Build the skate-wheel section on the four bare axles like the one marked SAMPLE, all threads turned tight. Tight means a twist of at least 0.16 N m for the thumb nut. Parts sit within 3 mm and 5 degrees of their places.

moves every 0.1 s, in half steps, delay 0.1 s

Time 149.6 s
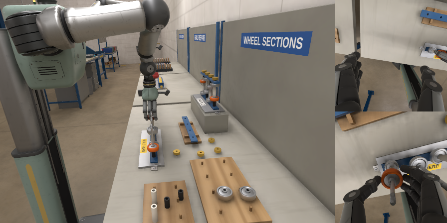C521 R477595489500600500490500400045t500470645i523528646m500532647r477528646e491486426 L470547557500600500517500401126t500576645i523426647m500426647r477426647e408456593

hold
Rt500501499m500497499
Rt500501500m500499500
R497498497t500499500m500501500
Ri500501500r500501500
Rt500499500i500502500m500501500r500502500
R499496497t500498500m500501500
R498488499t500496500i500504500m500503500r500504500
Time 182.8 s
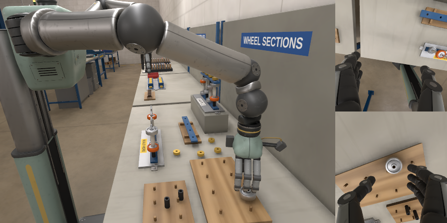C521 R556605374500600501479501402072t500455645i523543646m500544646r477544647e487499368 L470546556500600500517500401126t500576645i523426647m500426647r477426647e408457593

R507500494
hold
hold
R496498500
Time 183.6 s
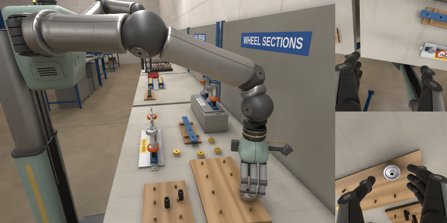C521 R557609373500600500478500402067t500457645i523541646m500541646r477541647e488502370 L470547556500600500517500401126t500576645i523426647m500426647r477426647e408457593

R496538500t500511500i500489500m500489500r500489500
R496524500t500503499i500498500m500498500r500498500
R496512498t500515497i500492499m500492499r500492499
R496504500t500502500i500498500m500498500r500498500
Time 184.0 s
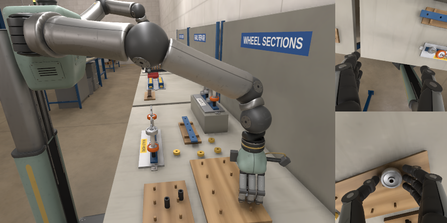C521 R556615373500600500478500402050t500466645i523533646m500533646r477533647e488506372 L470547556500600500517500401126t500576645i523426647m500426647r477426647e408457593

Rt500502500i500499500m500499500r500499500
Rt500510498i500495499m500494499r500495499
Rt500518494i500491498m500490498r500491498
R498496499t500519494i500490498m500489498r500490498
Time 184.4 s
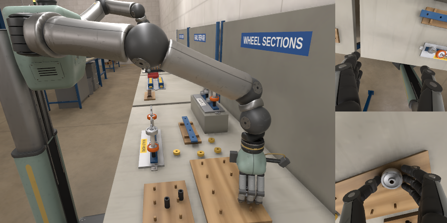C521 R556615373500600500479500402042t500472644i523527645m500532646r477527646e488507372 L470546556500600500517500401126t500576645i523426647m500426647r477426647e408457593

R498492499t500513496
R496482500t500507499i500498500m500489499r500498500
R496468500t500504500i500500501m500491499r500500501
R486454514t500502501i500501501m500492500r500501501
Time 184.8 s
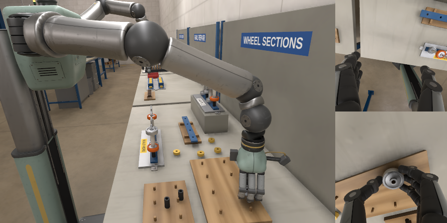C521 R556612373500600500478500402042t500473644i523524645m500533647r477524646e488504370 L470547556500600500517500401126t500576645i523426647m500426647r477426647e408457593

R465444538t500501500i500502500m500493499
R447444556499498502500t500501500i500502500m500494499r500502500
R438450567t500500499m500495499
R435456575500498500500t500499500i500502501r500502500
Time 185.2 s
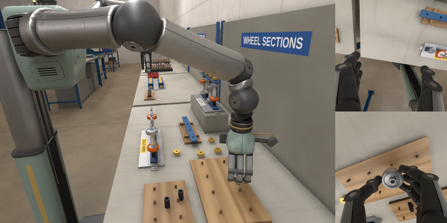C521 R546601385500600500479500402044t500471645i523526646m500532647r477526646e484494361 L470546556500600500517500401126t500576645i523426647m500426647r477426647e408457593

R435462575500498500500
R435464575500496500500m500496499
R435464575i500501500r500501500
R435466575501498503500m500497500
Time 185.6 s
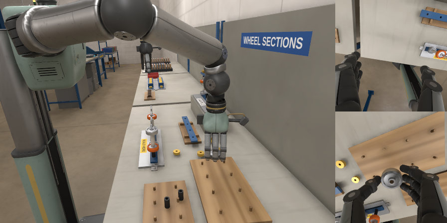C521 R532593401501600500481500402044t500469645i523527647m500531647r477527646e481489357 L470547556500600500517500401126t500576645i523426647m500426647r477426647e408457593

R434466577501496503500m500498500
R434466577500496500500e509480519
R432468576500496500500t500502500e512480524
R435468575500496500500m500497499e514484529
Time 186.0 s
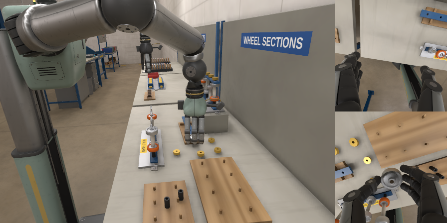C521 R518586418501600500484500401045t500469645i523528646m500531647r477528646e483485360 L470546556500600500517500401126t500576645i523426647m500426647r477426647e408457593

R435470575500496500500t500503500e516474539
R434470577502496501500e517462553
R434470577501496503500t500502500
R432472576
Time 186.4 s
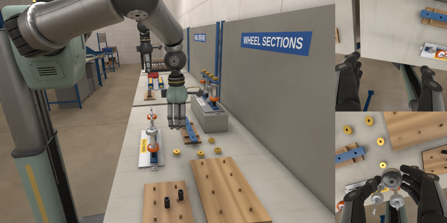C521 R504580435500600500487500401044t500470645i523528646m500531647r477528646e486479369 L470547557500600500517500401126t500576645i523426647m500426647r477426647e408457593

R432472576500498500500e516464567
R432474576500496500500e513458574
R432474576t500501499e512470572
R431476578502498501500m500498500
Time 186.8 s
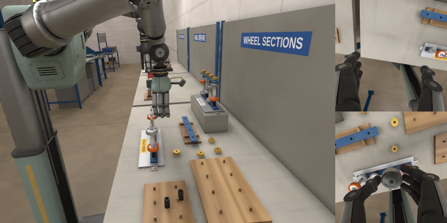C521 R489574452500600500489500401044t500469645i523528646m500531647r477528646e489472385 L470547557500600500517500401126t500576645i523426647m500426647r477426647e408457593

R432478576502498501500
R437484569
R445492560500498500500t500504500i500499500m500496500
R462496541t500505499i500498500r500499500
